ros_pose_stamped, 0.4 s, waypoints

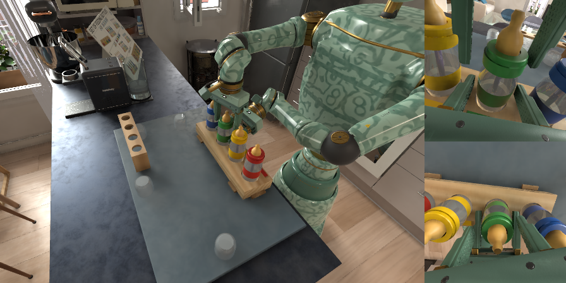R 522 -74 137, 0 0 -100, 34 -94 0, 68. L 519 -78 78, 93 9 -34, 10 -100 0, 64. Base. Camera 824 386 572, -35 -63 -69, -89 45 3
right_pose: {position: {x: 0.5219, y: -0.0738, z: 0.1366}, orientation: {x: 0.985, y: 0.172, z: -0.003, w: 0.002}}
right_gripper: {position: 0.0680}
left_pose: {position: {x: 0.5187, y: -0.0782, z: 0.0777}, orientation: {x: -0.819, y: -0.041, z: -0.572, w: 0.027}}
left_gripper: {position: 0.0642}
base: {forward: 0.0000, left: 0.0000, turn_left: 0.000}

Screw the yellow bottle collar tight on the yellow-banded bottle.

right_pose: {position: {x: 0.5225, y: -0.0750, z: 0.1369}, orientation: {x: 0.918, y: 0.397, z: -0.003, w: 0.001}}
left_pose: {position: {x: 0.4899, y: -0.0794, z: 0.0768}, orientation: {x: -0.819, y: -0.040, z: -0.571, w: 0.026}}
base: {forward: -0.0002, left: 0.0001, turn_left: 0.000}
